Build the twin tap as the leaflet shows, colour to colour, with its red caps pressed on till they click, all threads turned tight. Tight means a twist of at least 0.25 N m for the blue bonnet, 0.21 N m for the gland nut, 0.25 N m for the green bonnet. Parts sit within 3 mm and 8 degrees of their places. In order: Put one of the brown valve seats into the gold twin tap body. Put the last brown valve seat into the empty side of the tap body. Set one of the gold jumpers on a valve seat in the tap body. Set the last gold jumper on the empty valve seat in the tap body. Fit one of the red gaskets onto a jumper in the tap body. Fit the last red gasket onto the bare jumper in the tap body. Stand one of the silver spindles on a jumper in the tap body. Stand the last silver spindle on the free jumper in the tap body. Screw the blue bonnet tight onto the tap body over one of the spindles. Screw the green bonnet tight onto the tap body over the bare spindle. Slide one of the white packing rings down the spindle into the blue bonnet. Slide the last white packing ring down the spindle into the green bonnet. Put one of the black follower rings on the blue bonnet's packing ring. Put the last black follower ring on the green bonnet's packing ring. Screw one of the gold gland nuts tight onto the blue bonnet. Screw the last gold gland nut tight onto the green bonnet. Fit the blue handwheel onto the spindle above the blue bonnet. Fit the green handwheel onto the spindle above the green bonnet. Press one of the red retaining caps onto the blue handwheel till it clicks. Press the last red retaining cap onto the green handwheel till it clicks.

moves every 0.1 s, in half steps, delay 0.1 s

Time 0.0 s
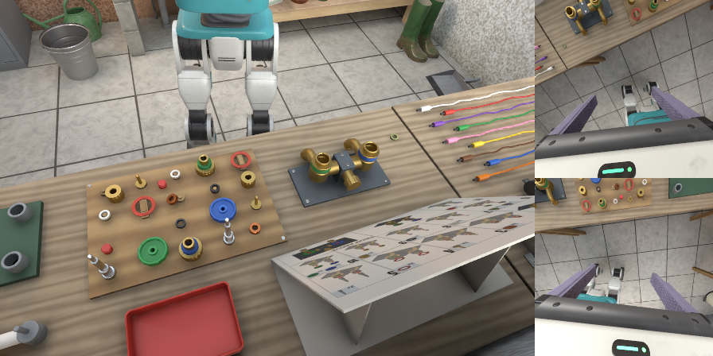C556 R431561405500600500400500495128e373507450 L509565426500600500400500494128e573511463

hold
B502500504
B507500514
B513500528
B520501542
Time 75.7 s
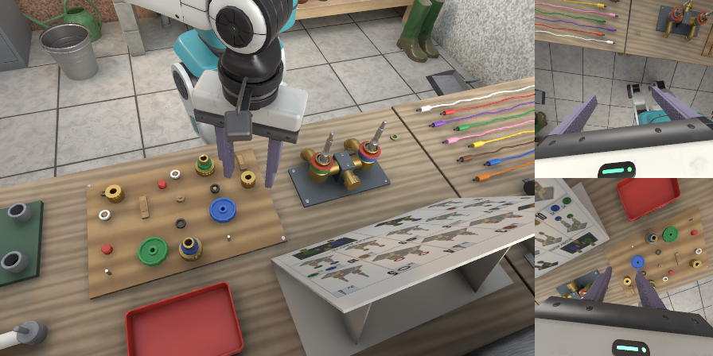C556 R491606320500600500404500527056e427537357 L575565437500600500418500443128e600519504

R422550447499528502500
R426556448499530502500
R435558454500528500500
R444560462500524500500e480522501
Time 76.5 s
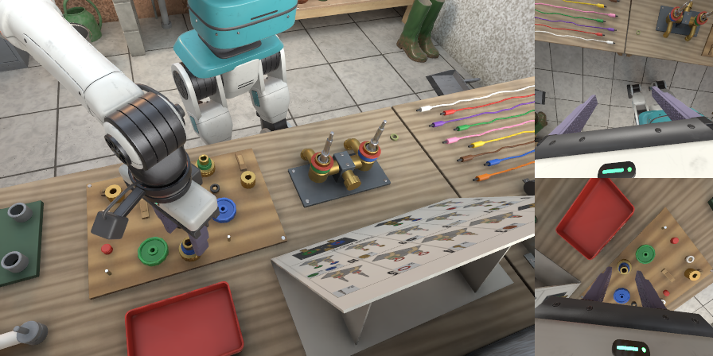C556 R467628304500600500419500559056e415548356 L575565437500600500418500443128e600519504

hold
hold
R500500500
R500502500
R500516500
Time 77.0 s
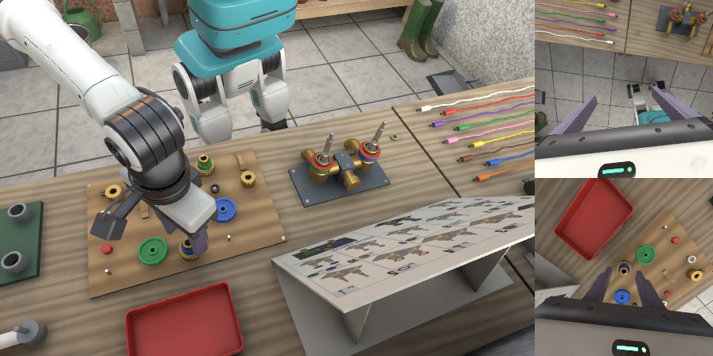C556 R467629304500600500420500559056e415549356 L575565437500600500418500443128e600519504

R500532500
R500546500
R500550500
R500540500
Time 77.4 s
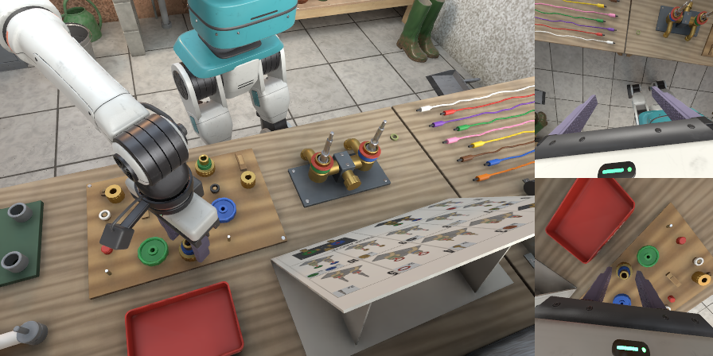C556 R467636304500600500420500559056e415551356 L575565437500600500418500443128e600519504

R500526500
R500512500
R500504500
hold
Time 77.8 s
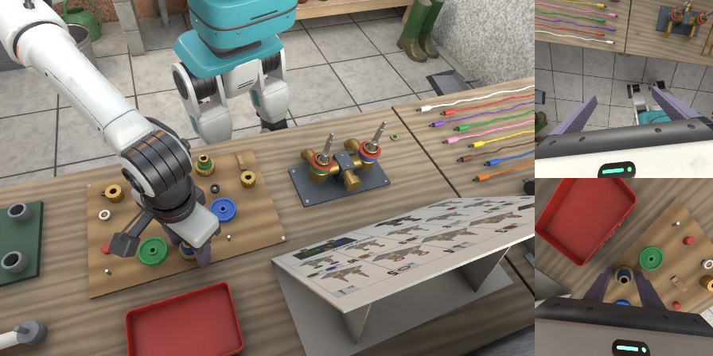C556 R468641304500600500420500559056e416554355 L575565437500600500418500443128e600519504

hold
R500500500500500500460
R500500500500500500460
R500500500500500500460
hold
R500500500500500500460
R500500500500500500490
R500490500500498500490
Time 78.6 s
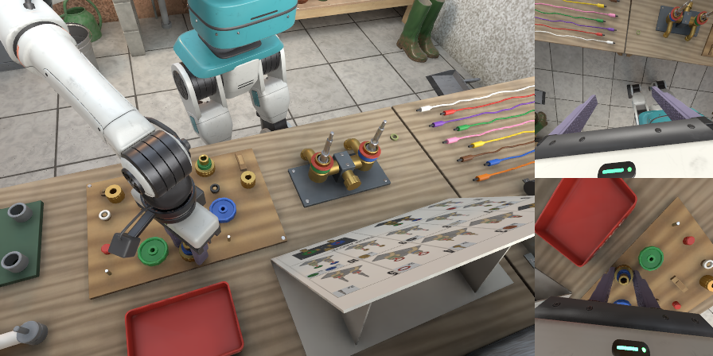C556 R468641304500600500420500559042e416554355 L575565437500600500418500443128e600519504

R500472500500496500490
R507452503500490500500
R517436511500478500500
R531430519500470500500e510466502
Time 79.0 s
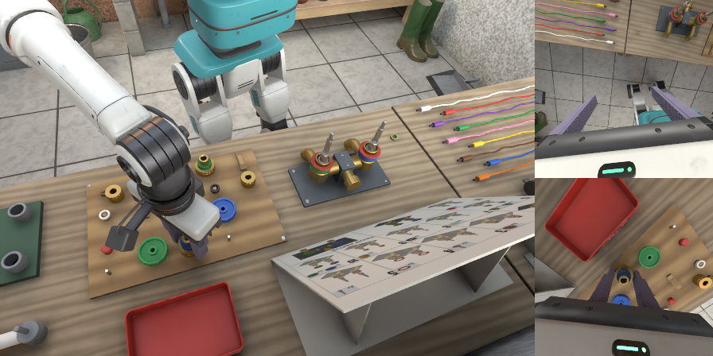C556 R468634304500600500416500555043e415552355 L574565437500600500418500443128e600519504

R546430525500466500500
R556436532500464500500
R562444538500462500500
R568450541502462501500
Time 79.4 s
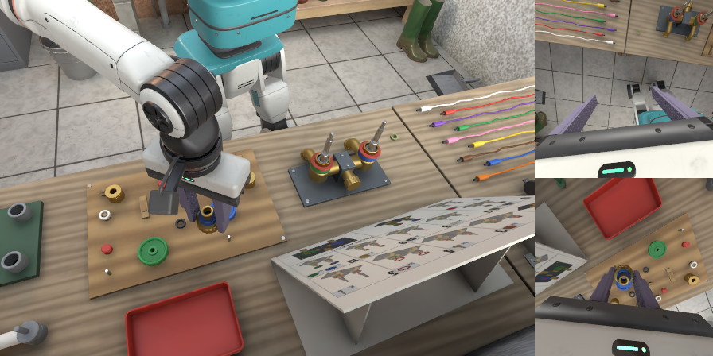C556 R479620310500600499405500531043e418545356 L575565437500600500418500443128e600519504

R571456542502464501500
R572460540500464500500
R571462542500464500500
R573464543500464500500e550478503
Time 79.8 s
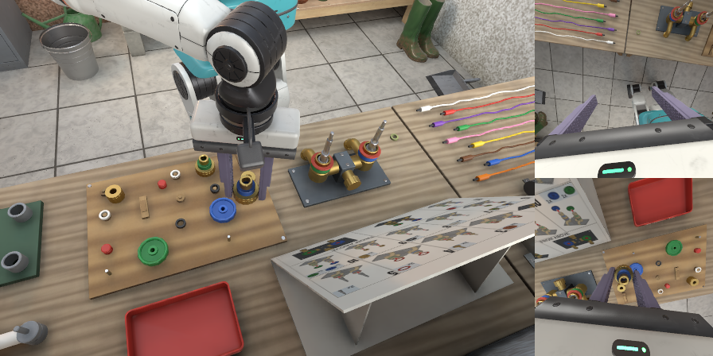C556 R494610319500600500400500503043e427541355 L575565437500600500418500443128e600519504

R575468544501464498500e554478505
R575470544500464500500
R574470545500464500500
R575472544501464498500
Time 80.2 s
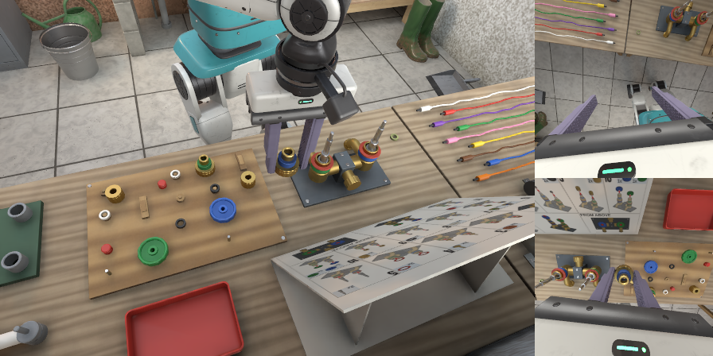C556 R510604329499600500403499476043e439537356 L575565437500600500418500443128e600519504

R575474544501462498500
R577476544500462500500
R576476546500464500500
R576476546500464500500
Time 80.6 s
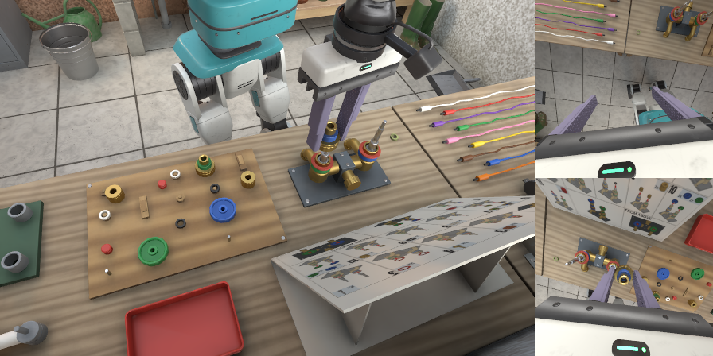C556 R527598338499600500414500449043e453535359 L574565437500600500418500443128e600519504

R577478544499464497500e573490528
R577484544498464499500e573494534
R579490545498464499500e575502539
R571500542500466500500e568510539
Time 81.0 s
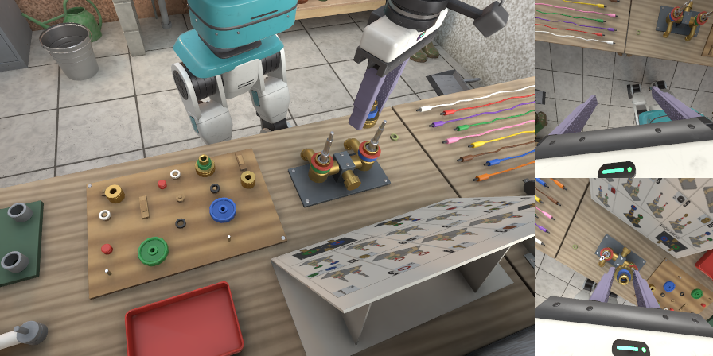C556 R544594348500600500431500428043e469534365 L574565437500600500418500443128e600519504

R557510534501472498500
R540518523501478498500
R521522511500486500500
R509518504500492500500
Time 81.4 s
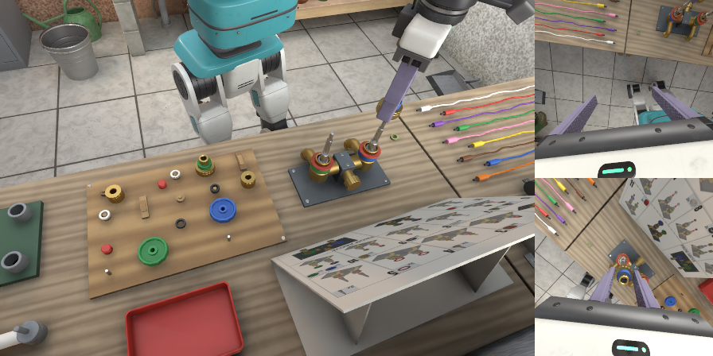C556 R555597355500600500446500416043e482537372 L575565437500600500418500443128e600519504

hold
R500500500
hold
hold
R500512500
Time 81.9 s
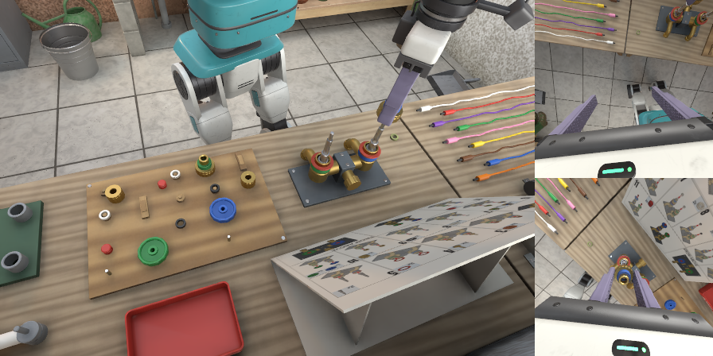C556 R556599355500600500448500414043e483538372 L575565437500600500418500443128e600519504

R500528500
R499542502
R500546500
R500546500
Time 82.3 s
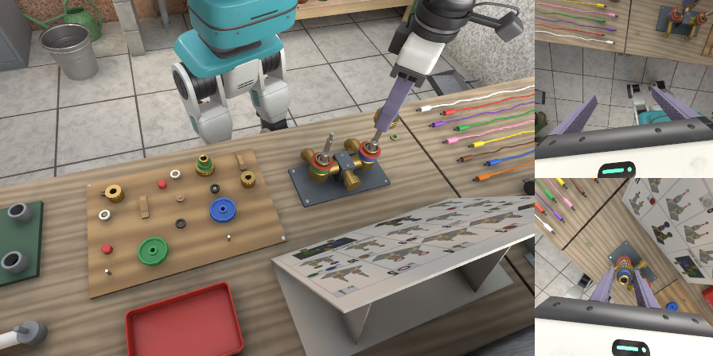C556 R556604355500600500448500414043e482541371 L575565437500600500418500443128e600519504

R500544500
R500538500
R500534500
R500530500
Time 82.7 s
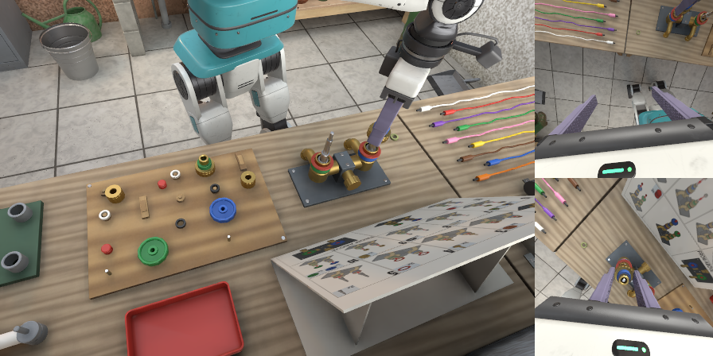C556 R556614355500600500448500414043e482545369 L575565437500600500418500443128e600519504

R500528500
R500522500
R500518500
R499514502
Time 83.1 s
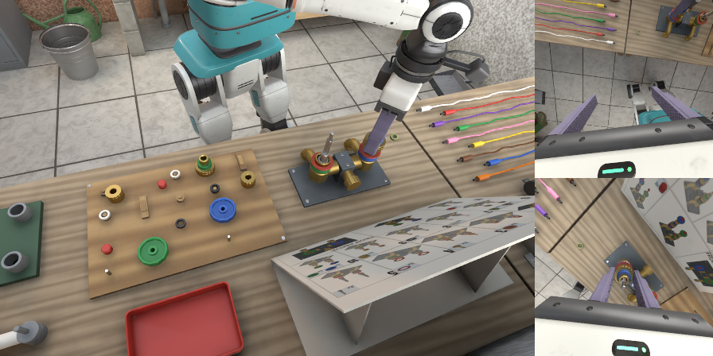C556 R556620355500600500448500415043e482548368 L575565437500600500418500443128e600519504

R499510502500506500500
R500504500498544499500
R500502500500586500500
R500502500500604500500e502486505
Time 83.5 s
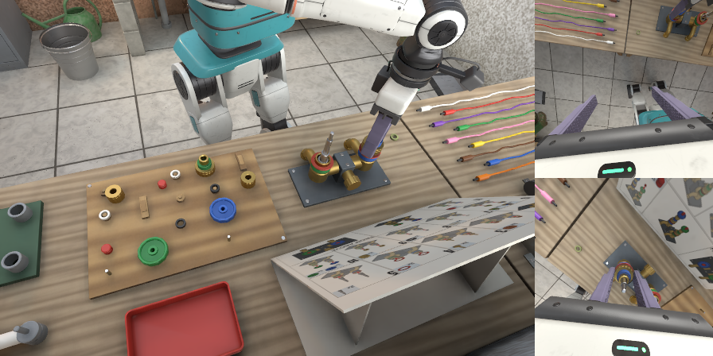C556 R556622355500600500437500422043e482549368 L574565437500600500418500443128e600519504

R500502500500608500500
R500502500500608500500
R500502500500608500500
R500502500500608500500
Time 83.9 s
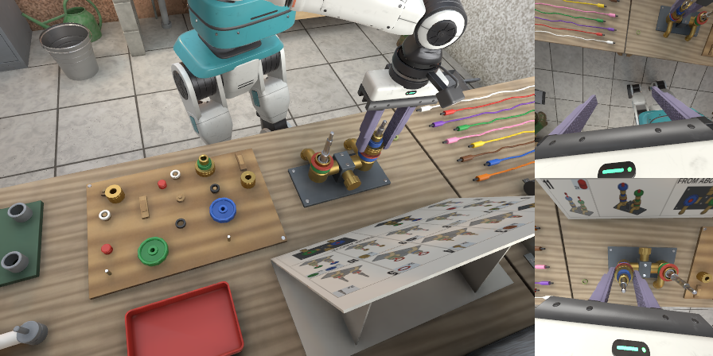C556 R556622355500600500400500490042e482547369 L574565437500600500418500443128e600519504

R500502500500608500500
R500502500500608500500
R500502500500610500500
R502502501500610500500e504490506
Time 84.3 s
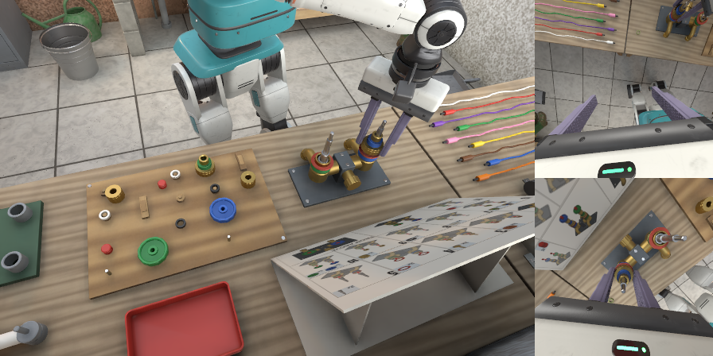C556 R556622355500600500424500565042e483545369 L574565437500600500418500443128e600519504

R502502501500608500500
R503502499500608500500
R501502498500608500500e505486509
R501502498500608500500
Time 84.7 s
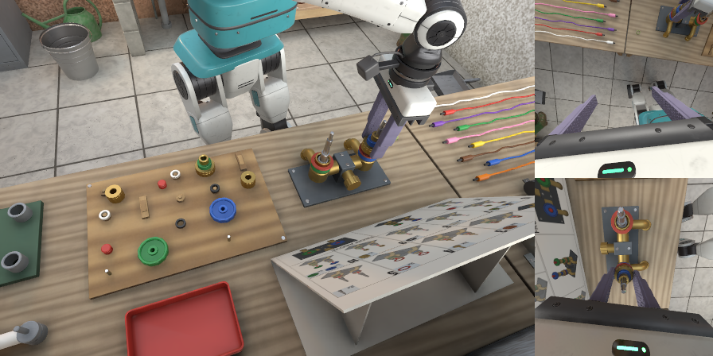C556 R556622355500600500496500600042e483543370 L574565437500600500418500443128e600519504

R501502498500608500500
R501502498498608499500
R501502498498608499500
R501502498500610500500
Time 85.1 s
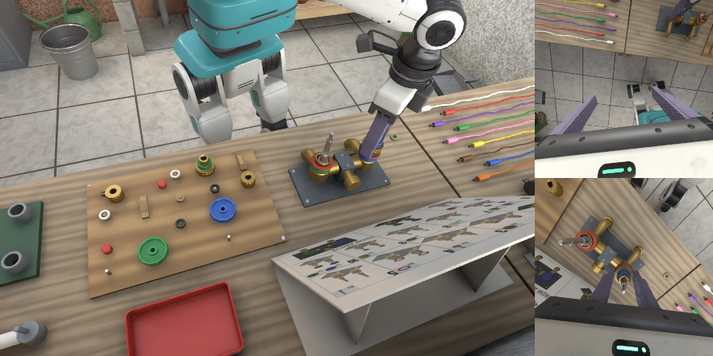C556 R556622355500600500569500572042e484540372 L574565437500600500418500443128e600519504

R501502498500610500500e503498503
R501502498500608500500
R501502498500608500500e500500500
R501502498500608500500
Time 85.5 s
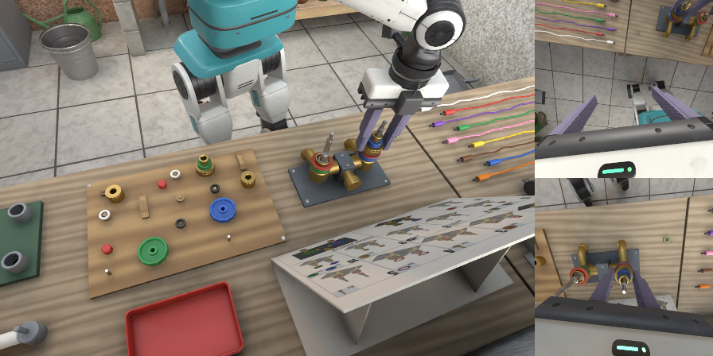C556 R556623355500600500600500499042e485539373 L574565437500600500418500443128e600519504

R501502498500608500500e500500500
R499502497499608502500e499506497
R499502497500608500500
R499502497500608500500
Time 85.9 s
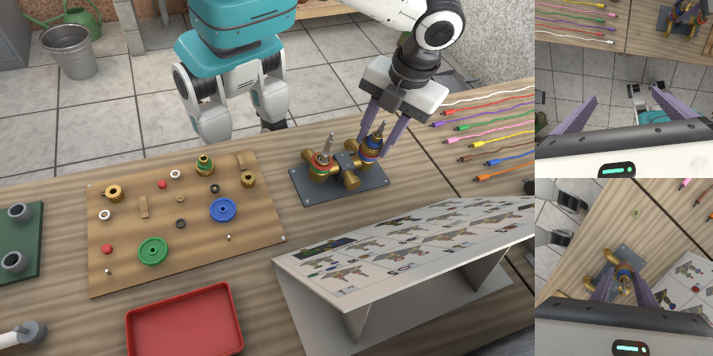C556 R556623355500600500568500427042e485539373 L574565437500600500418500443128e600519504

R499502497499602502500
R498502499499564502500
R498502499500524500500
hold
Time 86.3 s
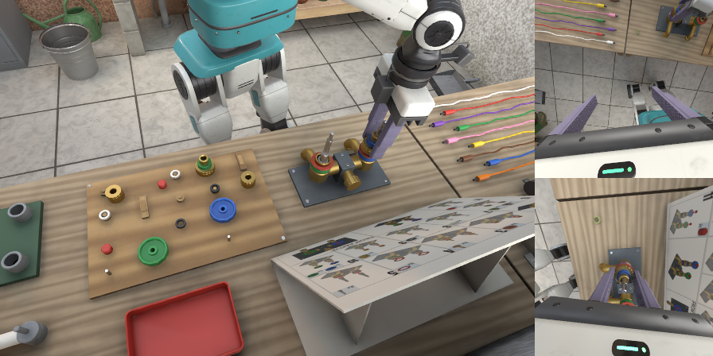C556 R556623355500600500508500400042e485538374 L575565437500600500418500443128e600519504

hold
R498502499499498502514
hold
hold
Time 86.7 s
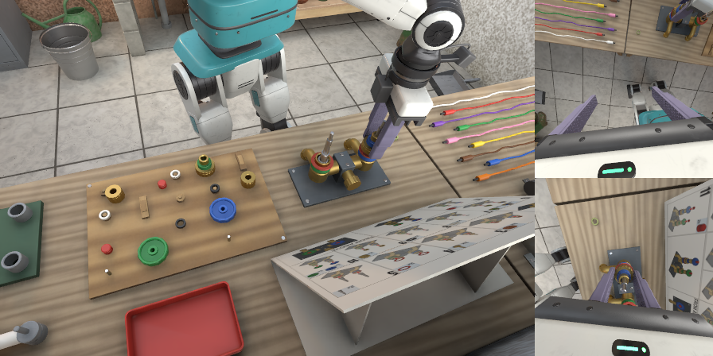C556 R556623355500600500506500400042e485537374 L575565437500600500418500443128e600519504

hold
R502500501500492500500
R502500501500454500500
R502500501500414500500
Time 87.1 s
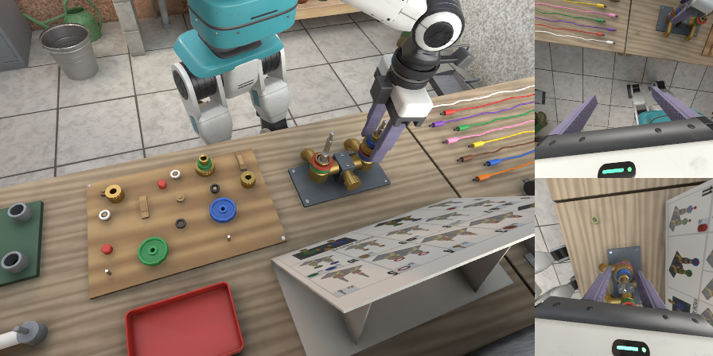C556 R556623355500600500508500400056e485538374 L574565437500600500418500443128e600519504

R501500498500396500500
R500500500500392500500
R500500500500390500500
R500500500500390500500
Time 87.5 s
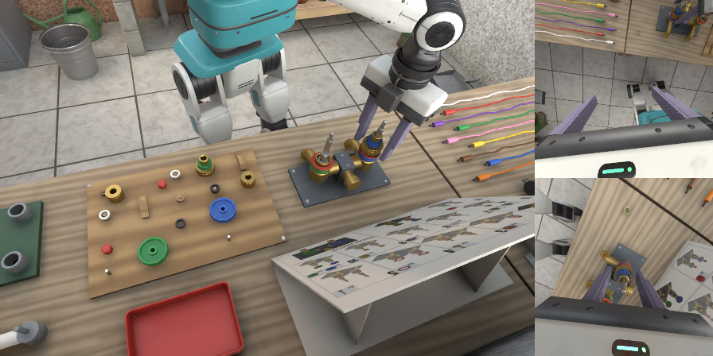C556 R556623355500600500572500430056e484540372 L575565437500600500418500443128e600519504

R500500500500390500500
R500500500500390500500
R500502500500390500500
R500500500500390500500
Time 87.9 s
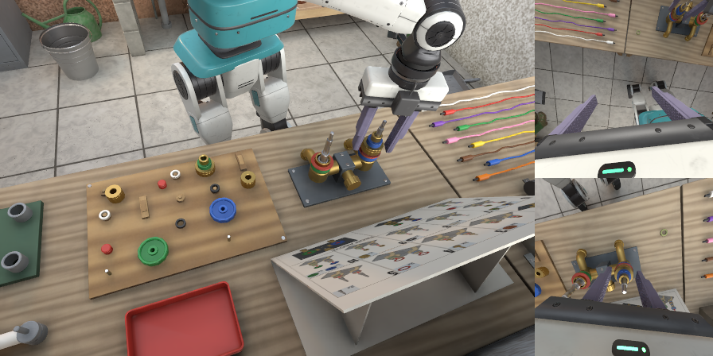C556 R556623355500600500600500505056e483543370 L575565437500600500418500443128e600519504

R500500500500390500500
R500500500500390500500
R500500500500390500500
R500500500500392500500e503504499
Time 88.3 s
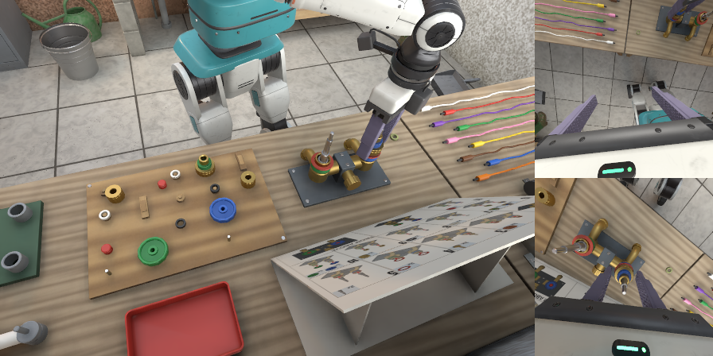C556 R556623355500600500564500577056e482546369 L575565437500600500418500443128e600519504

R500502500500392500500
R502500501500390500500
R500500500499390502500
R500500500500390500500
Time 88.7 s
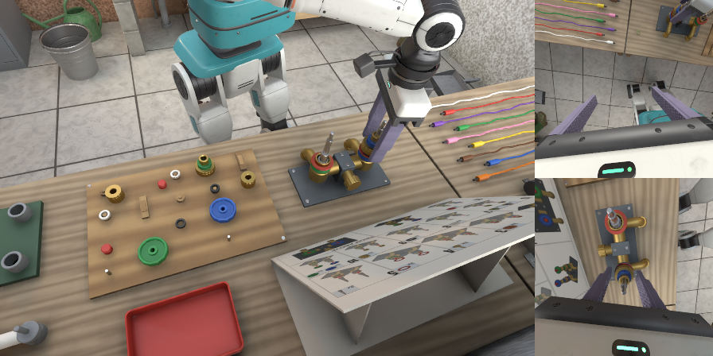C556 R556623355500600500487500599056e482547368 L575565437500600500418500443128e600519504

R500500500500390500500
R500500500500390500500
R500500500500390500500
R500500500499390502500
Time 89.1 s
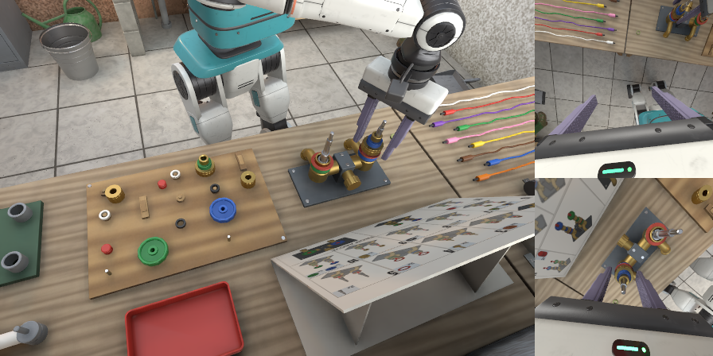C556 R556623355500600500418500558056e482549368 L574565437500600500418500443128e600519504

R500500500499390502500
R500500500500392500500
R500500500500392500500e498498499
R500500500500390500500
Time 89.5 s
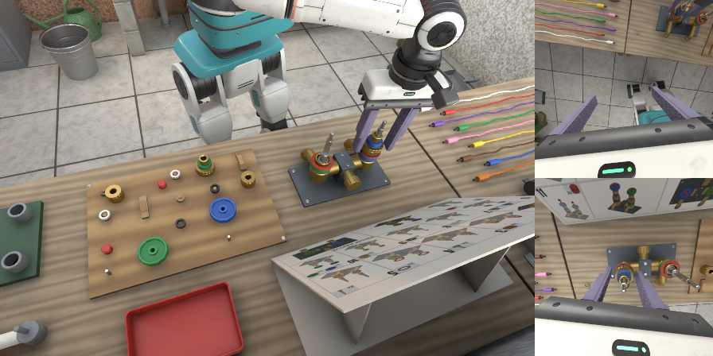C556 R556623355500600500402500480056e482551367 L575565437500600500418500443128e600519504

R502500501500390500500
R500502500499398502500
R500500500499436502500
R500498500500476500500
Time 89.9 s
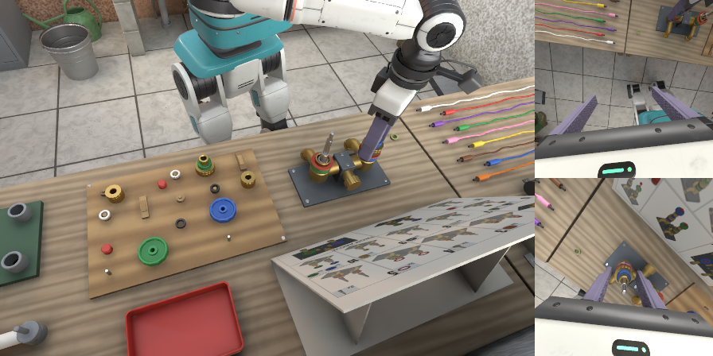C556 R556623355500600500446500416056e482552367 L575565437500600500418500443128e600519504

hold
hold
R500500500500502500460
R500500500500502500460
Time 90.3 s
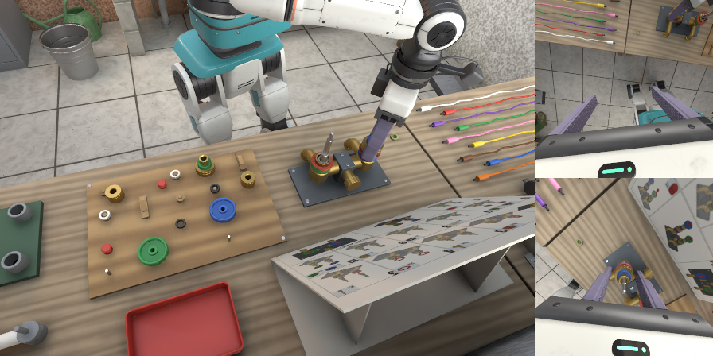C556 R556623355500600500456500410056e482552367 L574565437500600500418500443128e600519504

R500500500500500500460
hold
R500500500500500500490
R500500500500500500490
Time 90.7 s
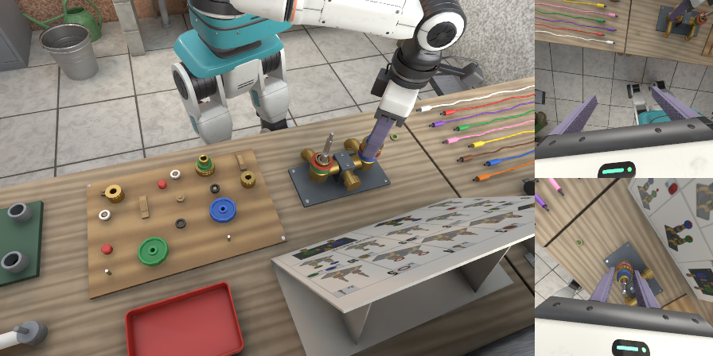C556 R556623355500600500455500410042e482552367 L575565437500600500418500443128e600519504

R500500500500508500490
R500500500500546500500
R500500500500586500500
R500500500500606500500
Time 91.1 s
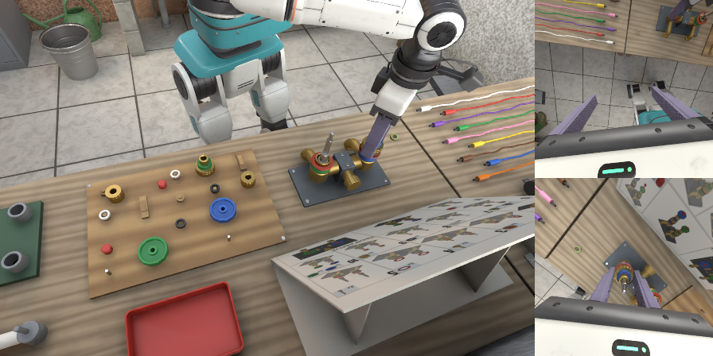C556 R556623355500600500436500423042e482552367 L575565437500600500418500443128e600519504

R500500500500610500500
R500500500500610500500
R500500500500610500500
R500500500500610500500e503490503
